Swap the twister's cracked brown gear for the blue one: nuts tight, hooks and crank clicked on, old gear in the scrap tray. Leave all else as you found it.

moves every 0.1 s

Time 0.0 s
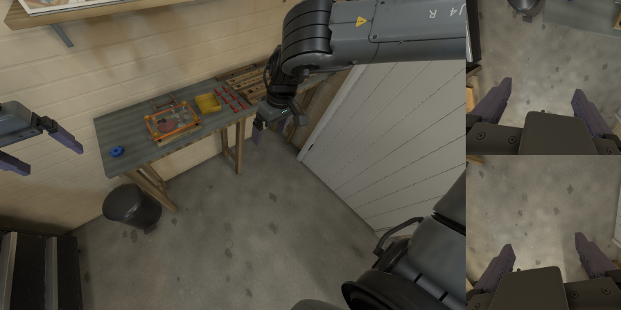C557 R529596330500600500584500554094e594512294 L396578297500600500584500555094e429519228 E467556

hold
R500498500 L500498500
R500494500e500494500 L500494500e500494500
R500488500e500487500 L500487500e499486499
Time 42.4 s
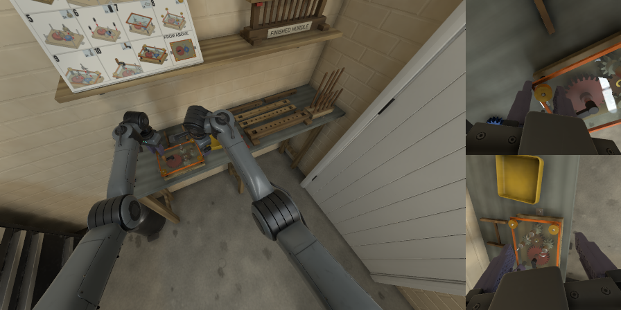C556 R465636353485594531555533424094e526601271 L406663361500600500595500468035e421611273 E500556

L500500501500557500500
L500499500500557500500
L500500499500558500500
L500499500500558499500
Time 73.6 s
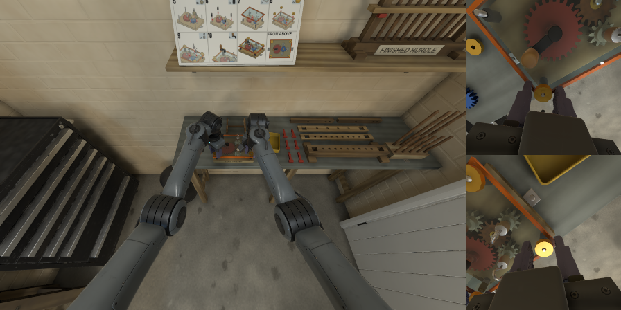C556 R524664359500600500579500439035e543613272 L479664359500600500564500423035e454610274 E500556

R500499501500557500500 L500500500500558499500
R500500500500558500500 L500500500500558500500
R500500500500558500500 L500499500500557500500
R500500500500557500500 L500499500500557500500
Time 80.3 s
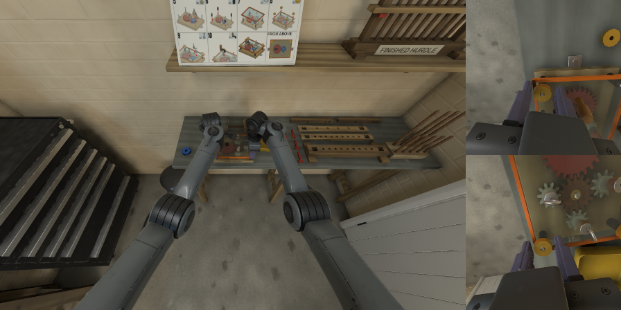C556 R524664359500600500513500599035e549608276 L479664359500600500535500594035e461609273 E500556

R499500500500557500500 L500500500500557500500
R499501500500557500500 L500500500500558500500
R500500500500558500500 L500500500500558499500
R500500500500558499500 L500501500500557499500
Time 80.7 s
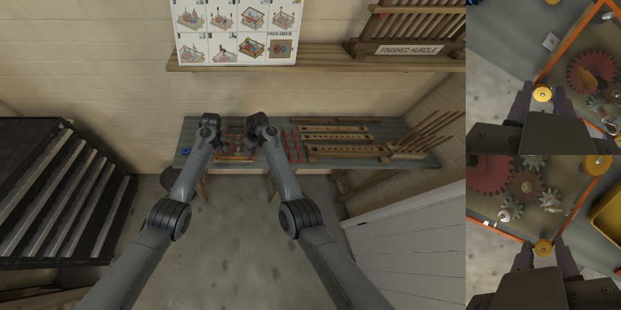C556 R524664359499600500585501553035e546614272 L479664359500600500595500532035e458613272 E500556

R500500500500557499500 L500500500500557499500
R500500501500557500500 L500500500500557500500
R500500500500557500500 L500500501500557500500
R500500500500558500500 L500500500500558499500
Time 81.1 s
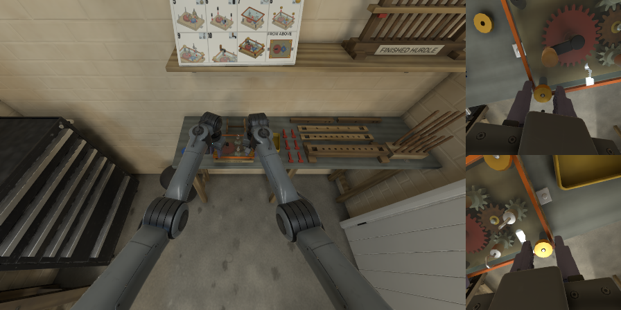C556 R524664359500600500595500468035e544615271 L479664359500600500585500448035e455613273 E500556

R500500500500558500500 L500499500500558499500
R500500500500557500500 L500500500500557500500
R500500501500557499500 L500500501500557500500
R500500501500558499500 L500500500500558500500e492477512
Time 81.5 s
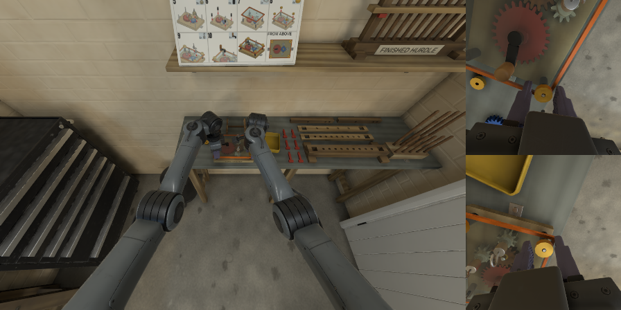C556 R524664359500600500535500406035e541611272 L479664359500600500513500401035e453607276 E500556

R500499500500558500500 L500499500500558499500
R500500500500557500500 L500499500500557499500
R500500500500557500500 L500500500500557500500
R500499500500557500500 L500500500500557500500
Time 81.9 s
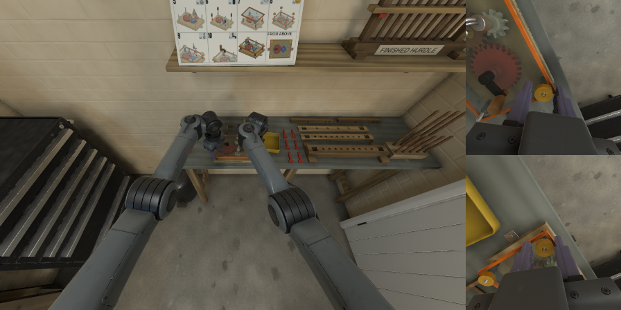C556 R524664359499600500450500413035e537603275 L479664359500600500432500427035e451597281 E500556

R501500500500558499500 L500500500500558500500
R500500500500558499500 L500500500500558500500e500496501
R500500500500557500500 L500500500500558500500e500500500
R500500499500554500480 L500500500500555500480e499504499
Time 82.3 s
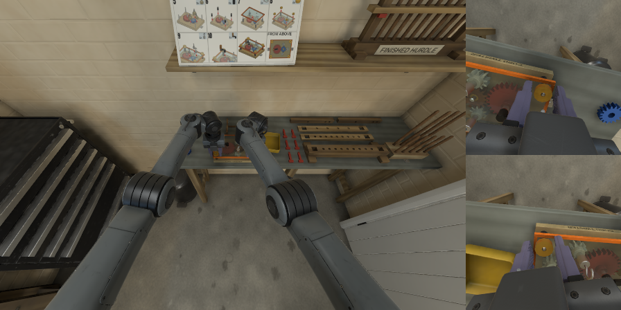C556 R524664359500600500402500483035e534595277 L479664359500600500400500506035e451593282 E500556

R500500500500538500500 L500500500500538500500
R500499500500520500500 L500501500500519500500
R500500500500508500500 L500500500500508500500
hold
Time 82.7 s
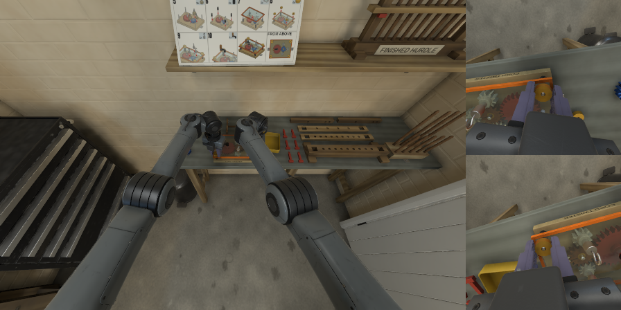C556 R524664359500600500401500511024e534592278 L479664359500600500406500533026e451593282 E500556

L500500500
hold
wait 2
R500501500500475500500 L500500500500475500500e500508498
R500501500500451500500 L500499500500451500500
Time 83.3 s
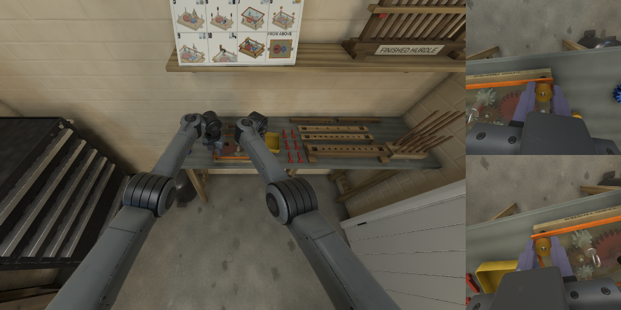C556 R524664359500600500400500496024e534593278 L479664359500600500402500518026e451594281 E500556

R501502500500443500500 L500499500500443500500e501519494
R501502500500442500500 L500499500500442500500
R501502500500441500500e505520494 L500499500500442500500
R501502500500441500500 L500499500500442500500
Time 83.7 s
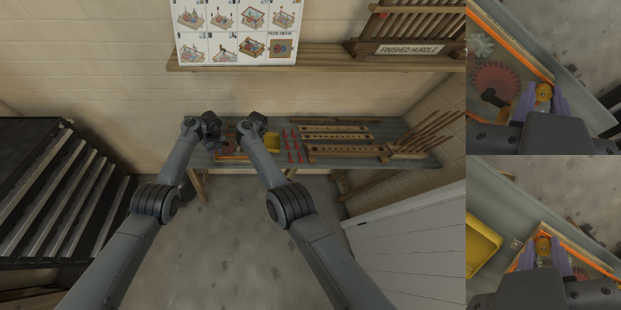C556 R524664359500600500439500421024e535600276 L479664359500600500423500436026e452603278 E500556

R501501500500441500500 L501499500500442500500
R501501501500441500500 L501499500500442500500
R501501501500441500500 L501499501500442500500
R501501501501441500500 L501499501500443500500
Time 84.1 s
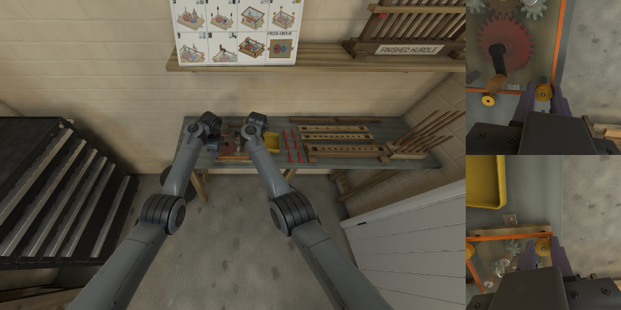C556 R524664359500600500522500403024e539608273 L479664359500600500501500400026e454611274 E500556

R501501501501442500500 L501499501500443500500
R501501501500442500500 L501499501500442500500
R501501501501441500500 L501499501500442500500
R501501501501441500500 L501499501500442500500
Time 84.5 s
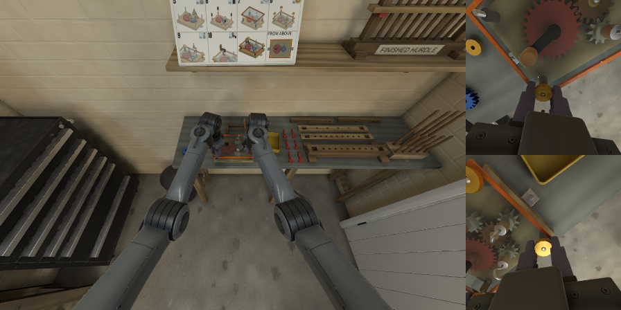C556 R524664359500600500589500455024e543614271 L479664359500600500578500437026e456614272 E500556

R501501501500441500500 L501499501500442500500
R501501502501441500500 L501499501500442500500
R500501502501441500500 L500499501500443500500
R500501502501441500500 L500499501500443500500e510486505
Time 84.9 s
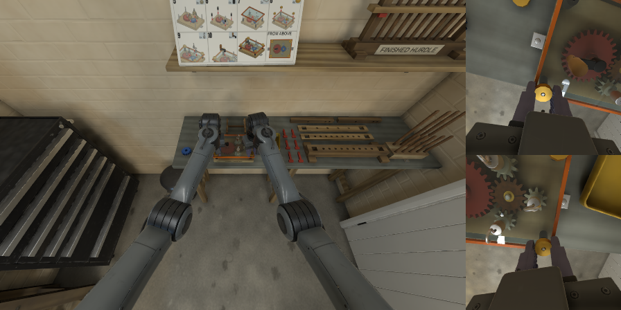C556 R524664359500600500591500541024e545615271 L479664359500600500598500520026e458613272 E500556

R500501502501441500500 L500499501500442500500
R500501501500442500500 L500499501500442500500
R500501501500442500500 L500499501500442500500
R500501501501441500500 L500499501500442500500
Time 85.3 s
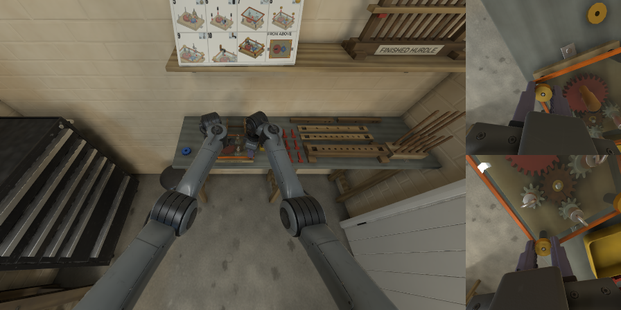C556 R524664359500600500527500596024e547612274 L479664359500600500546500589026e463605274 E500556

R500501501501441500500 L500499501500442500500
R500500501500441500500 L500498501500442500500
R500500501500441500500 L500498501500443500500
R500499501500441500500 L500497501499443500500
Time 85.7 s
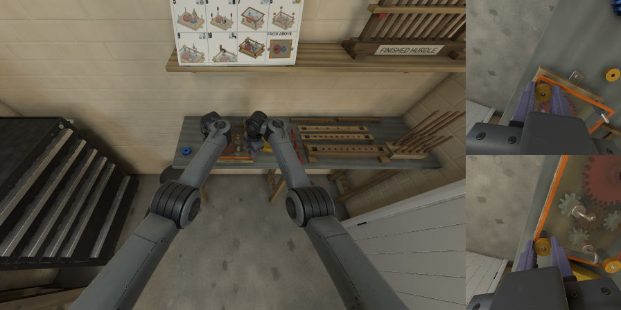C556 R524664359500600500442500581024e550603278 L479663359500600500461500592026e467595277 E500556

R500499500500442500500 L499498500499442500500e500494502
R500498500500442500500 L500498500500442501500
R500498500500442500500 L500499500500442501500e501501499
R500498501500445500500 L500498501500445500500
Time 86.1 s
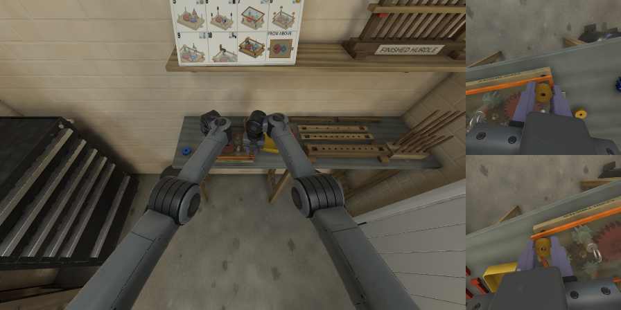C556 R524663359500600500400500506024e551594281 L479662359500600500404500528026e467593278 E500556

R500499500500462500500 L500500500500462500500
R500499500500480500500 L500500500500480500500
R500500500500492500500 L500500500500492500500
L500500500
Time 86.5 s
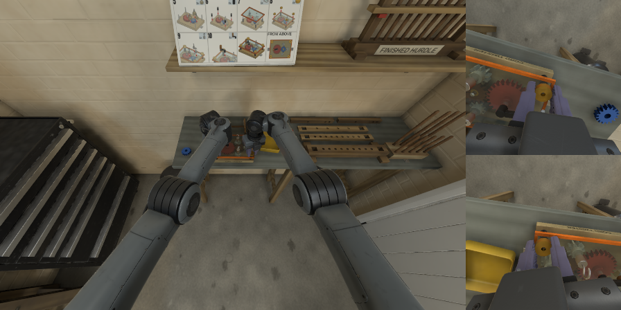C556 R524663359500600500405500468024e551591282 L479662359500600500401500490026e467592278 E500556

hold
hold
R503491500500517500500 L500492500500510500500e500501500
R508484501500534500500 L497485501500520500500e500500500
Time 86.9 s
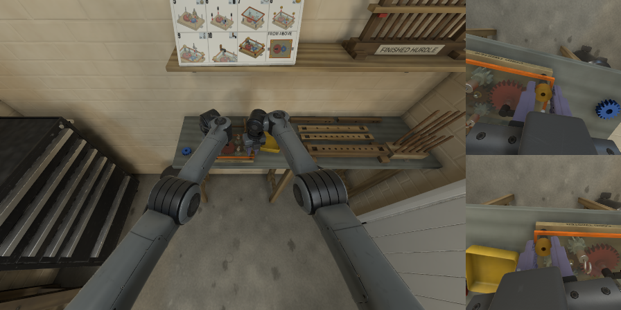C556 R524660359500600501401500485024e551591282 L479660359500600500400500500026e467592278 E500556

R516487503500544500500 L489488503500526500500e495503501
R522495504500549500500 L480495504500530500500
R521501503500550500500 L475500503500532500500
R521502503500550500500e509516496 L475501503500533500500
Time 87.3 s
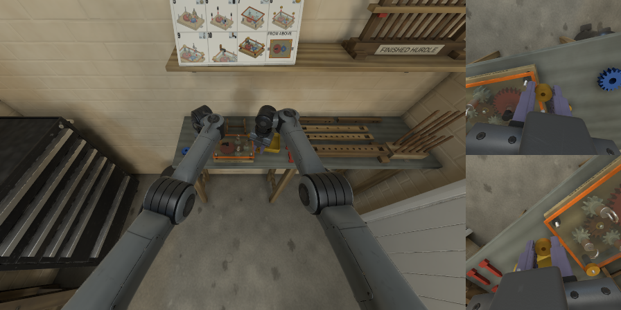C556 R533658361500600500416500555024e556593282 L470658361500600500410500545026e463594278 E500556

R519503503500550500500 L478505504500533500500
R516507502500550500500 L482510503500532500500
R512511502500550500500 L488515502500532500500
R509515502500549500500 L493519501500532500500
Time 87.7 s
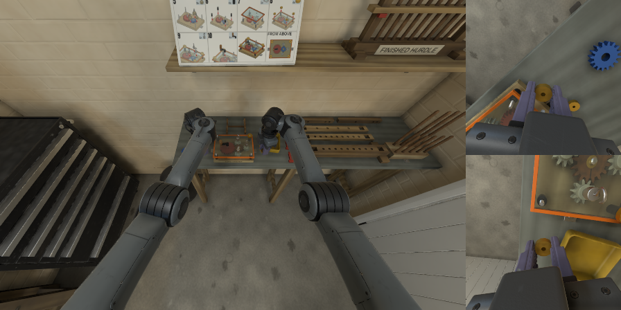C556 R540662362500600500478500598024e558601280 L463663362500600500443500582026e458600278 E500556

R505518501500549500500 L497523501500532500500
R501521500500550500500 L499525500500531500500
R500523500500550500500 L499523500501528499500
R500522500501548500500 L500519500501524499500
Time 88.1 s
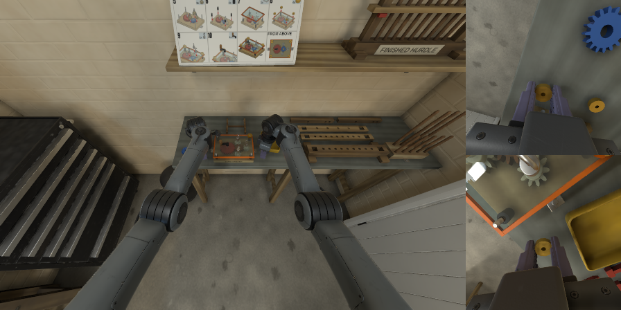C556 R541671362500600500551501586024e557610276 L463673362500600500484500599026e456606276 E500556

R499520500501544499500 L500514501500518500500
R499517500500537500500 L500510500500512500500
R500509501500521500500 L500504501501506500500
L501502500500502500500
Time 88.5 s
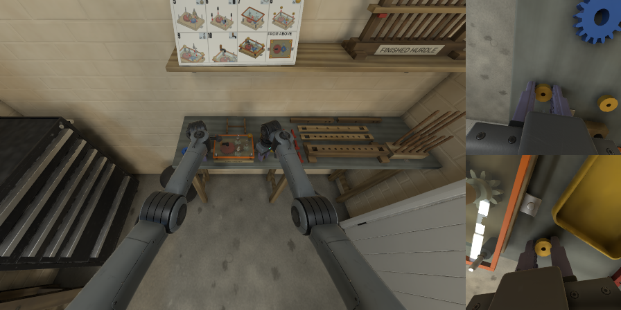C556 R540677362500600500583500556024e555613274 L463677362500600500500500600026e455608275 E500556

R500501500500501500500
R500501500500500500500
R500501500500499500511 L500500500500500500510
L500500500500500500509
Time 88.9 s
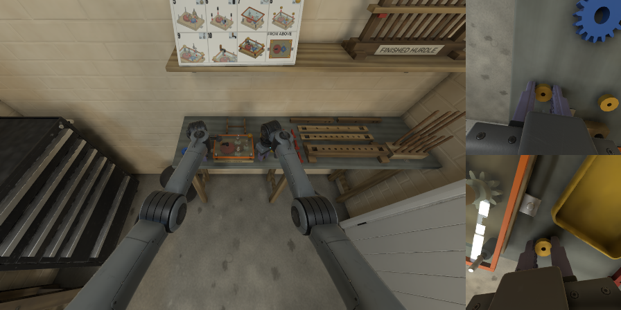C556 R540677362500600500583500555024e555613274 L463677362500600500501500600026e455608275 E500556

hold
hold
hold
hold
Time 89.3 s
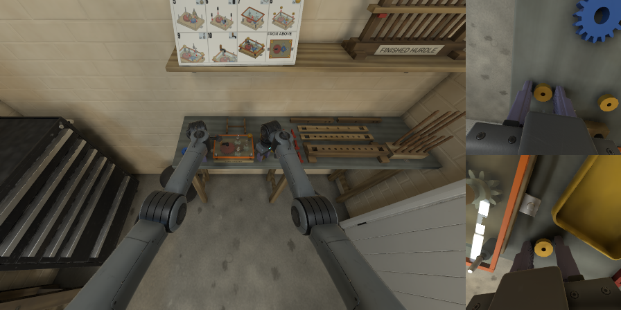C556 R540677362500600500583500556035e555613274 L463677362500600500500500600035e455607275 E500556

R500499500500501500500 L500497500500501500500
R500493500500505500500 L500486500500509500500
R500487500500508500500 L497476500501518500500
R500482500502512500500 L488474501506528501500
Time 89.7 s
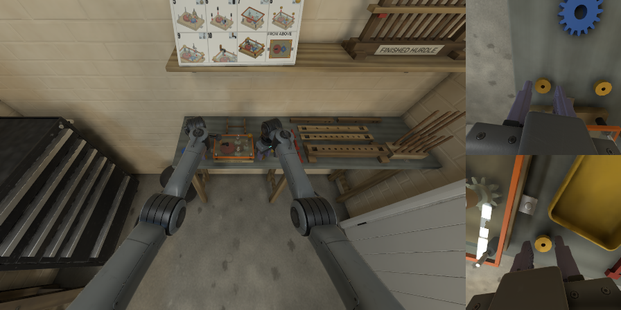C556 R541673362500600501588500548035e555614273 L462669363500600502520498598035e454610274 E500556

R501479500504514500500 L480478501512537502500
R501478502511514501500 L474483500516541505500
R503478506520513501500 L470484501518542507500
R504480506525511502500 L469485501518542510500
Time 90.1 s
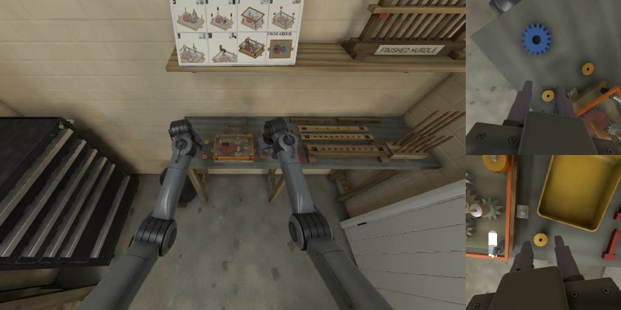C556 R542663363500597523596493528035e555625266 L450661363500596526573482565035e445628263 E500556

R504480506526509503500 L469486501518541513500
R503482506523508503500 L471486502518536515500
R502485505519506503500 L475488501515530514500
R501490504512503502500 L485493501509518509500
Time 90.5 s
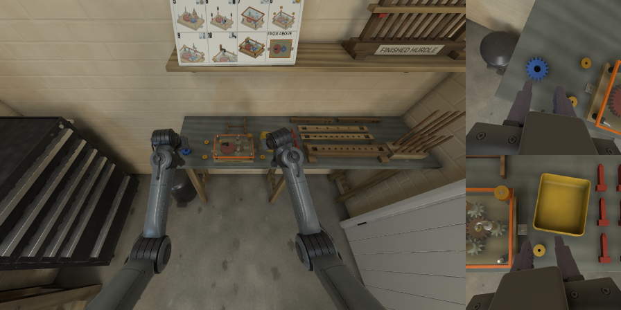C556 R543656365500586552598491515035e561637254 L439656363500587549598490517035e439638252 E500556

L495497501
hold
R500500500500500500500 L500500500500500500500
hold
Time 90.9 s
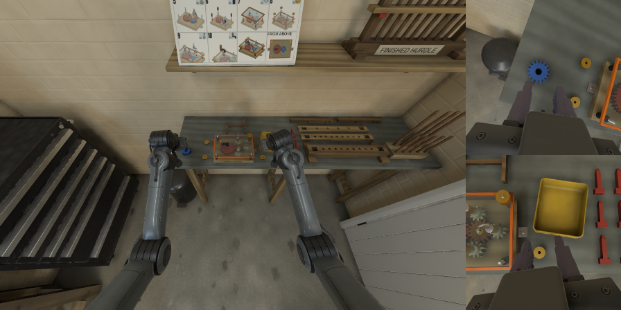C556 R543656366500585553599491514035e562637253 L438655363500587550599491515035e439639251 E500556

hold
R502500500 L502500501 B500500501
R503500499500501500500 L504500502 B500500502
R505500498 L505500502500501500500 B500499504
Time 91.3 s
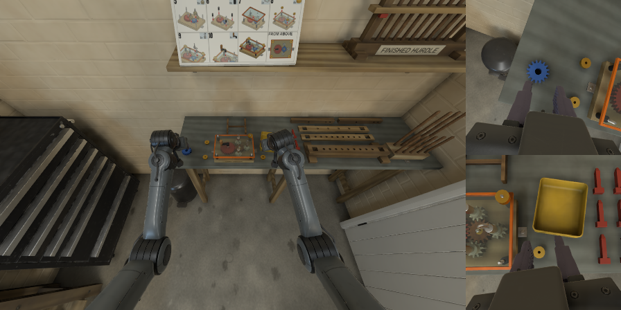C556 R544656365501585553599491513035e563638253 L439655364500587550599491514035e439639251 E500556

R507500498500501500500 L507500502500502500500 B500498507
R510501497500502500500 L509500503500502500500 B500498509
R511501496500502500500 L511500505500502500500 B501498510
R512500496500502500500 L512500505500502500500 B501498512
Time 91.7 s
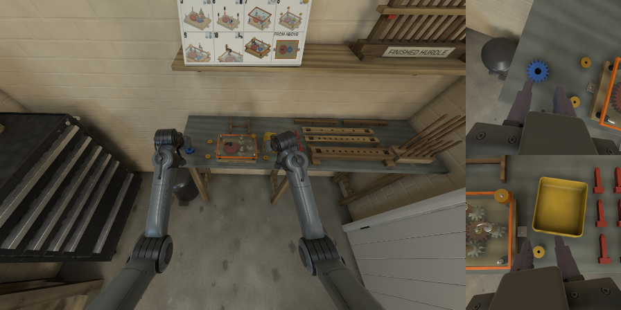C556 R548656364502585553599491511035e564639251 L444655365502587550599491511035e441638253 E500556

R514499496500503500500 L515500505500503500500 B500498514
R516500494500504500500 L517500505500503500500 B500497515
R518501493500504500500 L518500505500503500500 B501497516
R520500493500503500500 L520499506500504500500 B501497518
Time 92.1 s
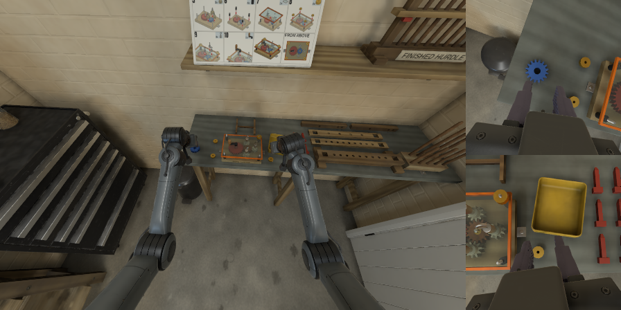C556 R555656361505585553599491506035e567640248 L451655368504587550599491507035e443637255 E500556

R519499492500503500500 L520499507500504500500 B500497520
R520500490500504500500 L521501506500504500500 B500496521
R522501490500505500500 L523501505500505500500 B501496521
R523500490500505500500 L525499506500505500500 B501496522
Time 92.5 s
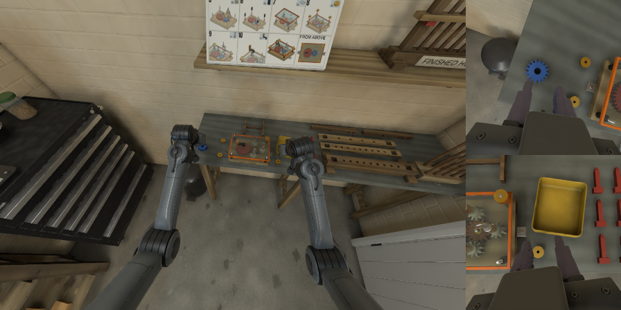C556 R565656357508584553600491499035e569643245 L461655370508587549600491500035e447634257 E500556

R522500490500505500500 L525499506500504500500 B501496523
R522500488500505500500 L525500504500504500500 B501495523
R523500487500505500500 L525500504500505500500 B501495523
R523500487500504500500 L526500504500505500500 B500496523
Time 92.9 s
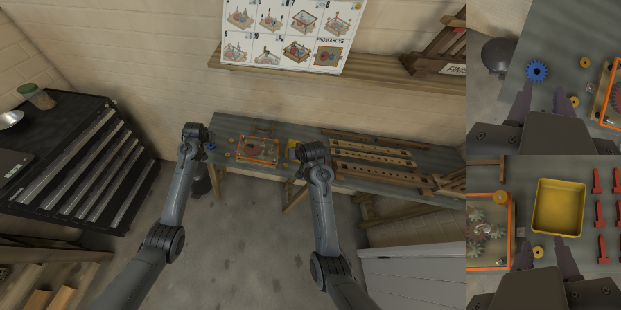C556 R575656352512584552599491492035e572645240 L472655373511587548599491493035e451631260 E500556

R522501487499504500500 L526500504500505500500 B500496524
R521500487499505500500 L526500503500505500500 B501496524
R522499487500505499500 L527500503500505499500 B501496523
R521500486500505499500 L525499503500505499500 B501496522
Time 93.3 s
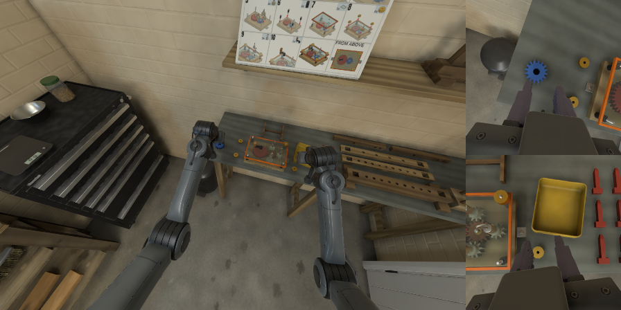C556 R584655346516585551598490485035e575647236 L484655374515587547598491485035e456628262 E500556

R520501485500505500500 L524500501500504500500 B501496522
R519500487500504500500 L523500501500504500500 B501496522
R518499487500504500500 L522500501500504500500 B500496521
R516500487500504500500 L521500500500504500500 B500496519
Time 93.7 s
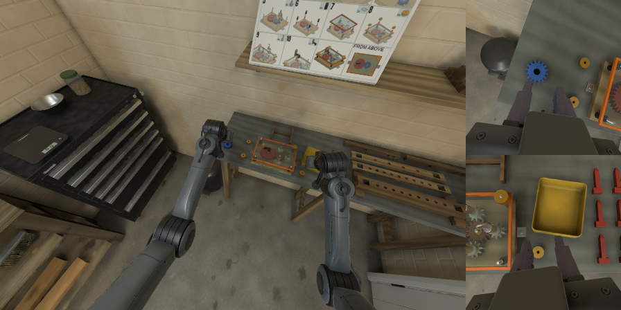C556 R592655340519585550597491478035e576648231 L494655374518587546597491479035e459625263 E500556

R516501487500504500500 L520501499500504500500 B501496518
R514500489500503500500 L518499501501503500500 B501497516
R513499491500503500500 L517499501501503500500 B500498515
R511501490500503500500 L515500499500503500500 B500498514
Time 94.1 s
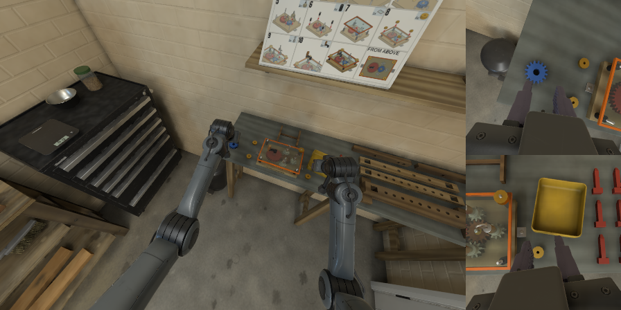C556 R598656335521585549596491474035e577650228 L502655374520587546596491474035e463622264 E500556

R510501491500503500500 L513501498 B501498512
R508499493 L511499500500502500500 B501498510
R507499494500501500500 L509499500500502500500 B500498508
R505501495500501500500 L507500499 B500498506
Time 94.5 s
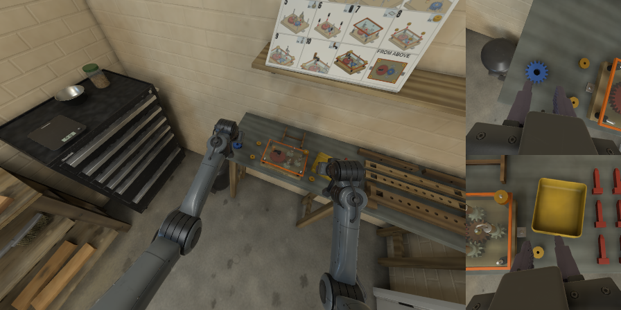C556 R602656332523585548595491471035e577650226 L506655374521587545595491472035e464620265 E500556

R503501497500501500500 L505501499500501500500 B500499504
R502499499500501500500 L502500500 B500500503
L500500500
hold
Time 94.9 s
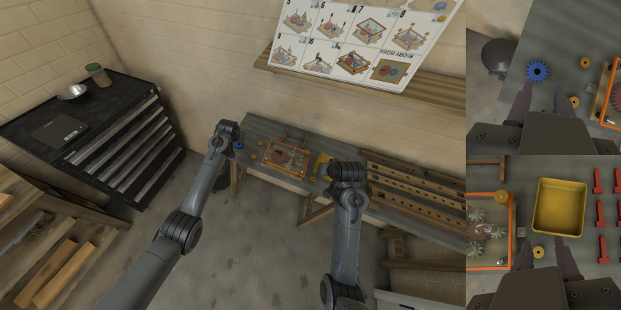C556 R602656331523585548595491470035e578651225 L507655374522587545595491471035e465620265 E500556

hold
hold
hold
R498499507502518511500
R495499514503536522500
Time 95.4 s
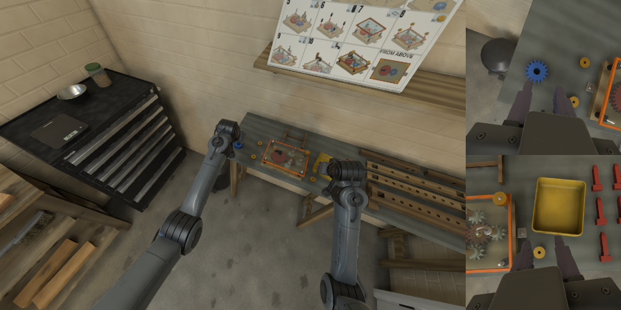C557 R602656332523586547592498460035e578650227 L507655374522587545595491471035e465620265 E500556

R495498517503543525500
R496498515503544524500
R496498514502545523500
R496497515501546522500
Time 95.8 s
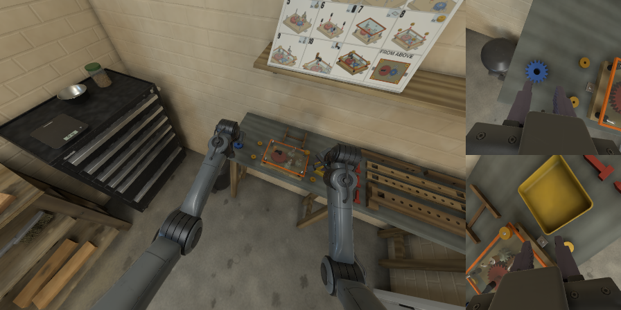C556 R600655339518591537542527413035e580644239 L507655374522587545595491471035e465620265 E500556

R497497515501546520500
R497498514500546518500
R496498514499547517500
R496497515499547516500
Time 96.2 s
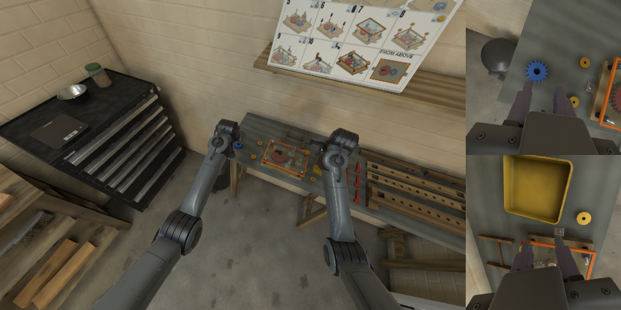C556 R599654346513596525467528410035e582636251 L507655374522587545595491471035e465620265 E500556

R496497515499548514500
R496497515498548513500
R497497515497548512500
R496497515497548511500
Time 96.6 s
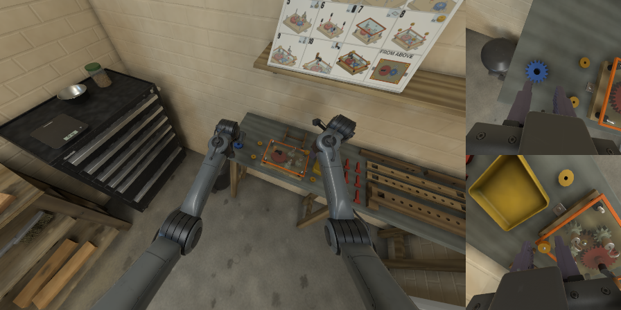C556 R597653352507599515411513457035e581624263 L507655374522587545595491471035e465620265 E500556

R496497514496549509500
R496497514495549508500
R497497515495549506500
R497497514494546504500e482450526
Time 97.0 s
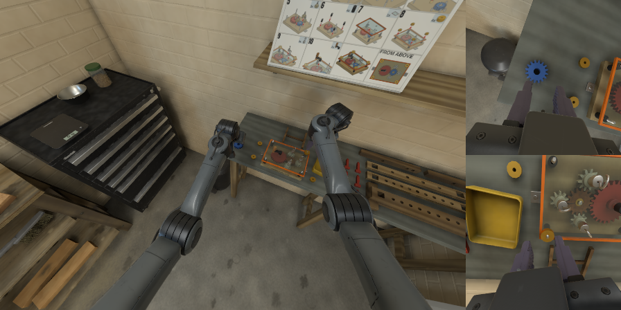C556 R596651359502600504405500530035e575607276 L507655374522587545595491471035e465620265 E500556

R498499508496528502500
R499500502499509501500
hold
R500501500500500500500
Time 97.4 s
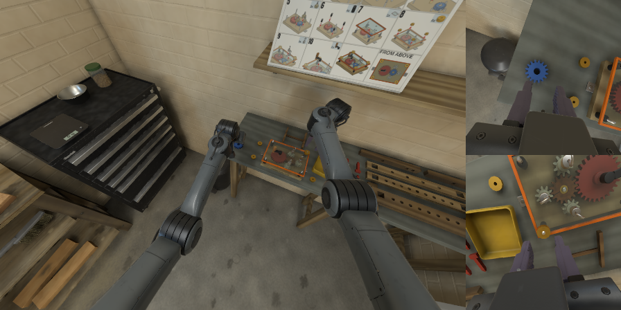C556 R595651361500600500415500553035e572599280 L507656374522587545595491471035e465620265 E500556

hold
R500500500
R500501500
R500510500e497498501
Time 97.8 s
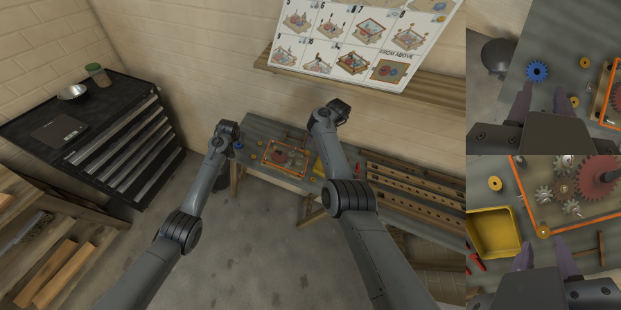C556 R595652361500600500415500553035e572598280 L507655374522587545595491471035e465620265 E500556

R500519500e495497502
R499524500
R500524500
R500520500
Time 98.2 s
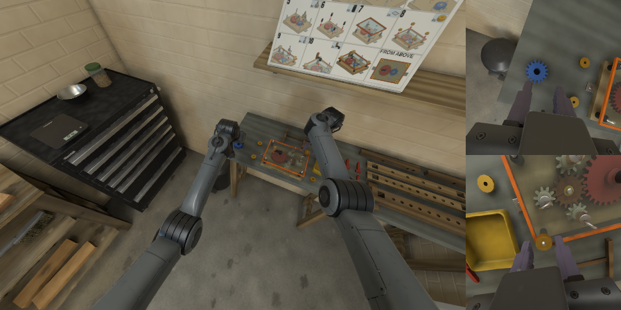C556 R595662361500600500415500553035e571598280 L507655374522587545595491471035e465620265 E500556

R500514500500500500480
R500508500
hold
hold
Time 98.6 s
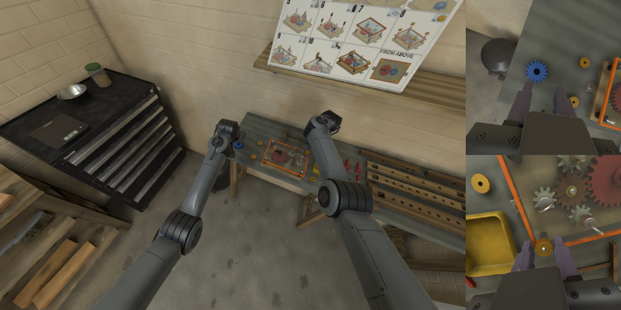C556 R595664361500600500415500553027e570599280 L507655374522587545595491471035e465620265 E500556

hold
hold
R500500500500496500500
R500500500500475500500
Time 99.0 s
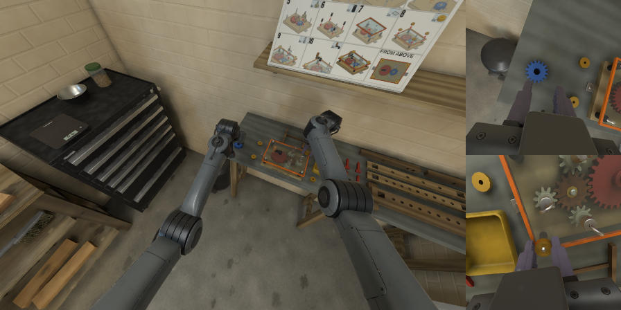C556 R595665361500600500411500546026e570599280 L507655374522587545595491471035e465620265 E500556

R500500500500453500500
R501500500500444500500e506523489
R501500500500442500500
R501500500500442500500
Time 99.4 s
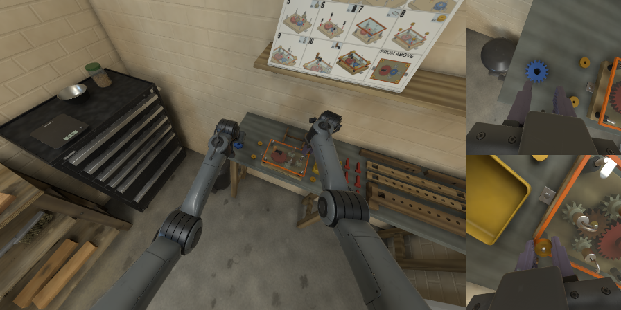C556 R595665361500600500407500464026e573608276 L507655374522587545595491471035e465620265 E500556

R501500500500442500500
R501500500500442500500
R501500500500442500500
R501500500500442500500
